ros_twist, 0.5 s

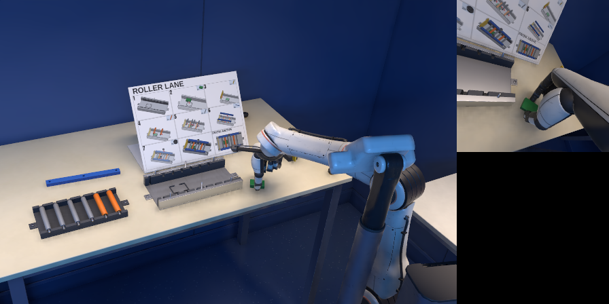R 581 211 22, 1 0 -100, 98 -22 1, 14, tips 21 42 176, 21 92 178, 9 62 94, -14 58 84, -30 58 76. Base. Camera -768 633 1054, 81 -19 -55, -18 -98 7

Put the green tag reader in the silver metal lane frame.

twist: {linear: {x: 0.000, y: 0.000, z: 0.076}, angular: {x: 0.00, y: 0.00, z: 0.00}}
gripper: {position: 0.000}
thumb: {thumb_x: 0.000, thumb_y: 0.000, thumb_z: 0.000}
index: {index_x: 0.000, index_y: 0.000, index_z: 0.000}
middle: {middle_x: 0.000, middle_y: 0.005, middle_z: -0.006}
ring: {ring_x: -0.002, ring_y: 0.004, ring_z: -0.006}
little: {little_x: -0.001, little_y: 0.002, little_z: -0.004}
cmd_vel: {linear: {x: 0.000, y: 0.000}, angular: {z: 0.000}}
